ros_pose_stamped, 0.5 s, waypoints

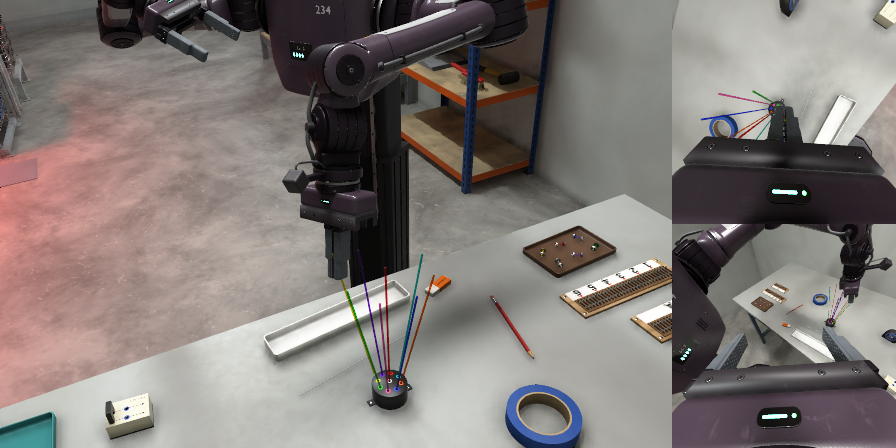R 394 -35 497, -18 86 -48, 98 20 -2, 110. L 622 341 265, 32 11 -94, -19 -97 -18, 2. Camera 1180 725 793, -69 -47 -55, -52 85 -7
right_pose: {position: {x: 0.3935, y: -0.0349, z: 0.4973}, orientation: {x: -0.548, y: -0.664, z: -0.316, w: 0.397}}
right_gripper: {position: 0.1100}
left_pose: {position: {x: 0.6216, y: 0.3414, z: 0.2648}, orientation: {x: -0.980, y: 0.106, z: -0.153, w: 0.075}}
left_gripper: {position: 0.0018}

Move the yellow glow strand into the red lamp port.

right_pose: {position: {x: 0.3925, y: -0.0342, z: 0.4977}, orientation: {x: -0.548, y: -0.664, z: -0.317, w: 0.397}}
left_pose: {position: {x: 0.5768, y: 0.3754, z: 0.2717}, orientation: {x: -0.969, y: 0.103, z: -0.222, w: 0.032}}
left_gripper: {position: 0.0000}
